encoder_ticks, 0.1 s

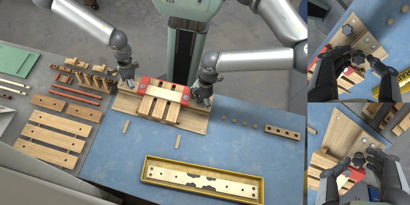R joints 103 40 -123 131 -65 -8 -42, 369 -187 90, -1 1 -100, -79 -61 1, 38, tips 0 -29 145, 23 26 146, 0 27 147, -23 27 147. L joints 96 38 -114 130 -71 -10 41, 371 162 90, 0 1 -100, 75 66 1, 39, tips 0 29 145, 23 -27 147, 0 -27 146, -23 -27 147. Torso joints 836. Base. Camera 898 126 1064, -42 -15 -90, -29 96 -3
3219,2508,647,3541,1314,1959,1574,38,0,-29,145,23,26,146,0,27,147,-23,27,147,3142,2475,746,3528,1237,1938,2517,39,0,29,145,23,-27,147,0,-27,146,-23,-27,147,836,0,0,2048

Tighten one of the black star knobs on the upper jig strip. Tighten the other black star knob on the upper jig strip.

3228,2501,636,3544,1321,1958,1246,38,0,-29,145,23,26,146,0,27,147,-23,27,146,3127,2481,765,3530,1222,1932,2849,39,0,29,145,23,-27,147,0,-28,146,-23,-26,147,835,0,0,2048
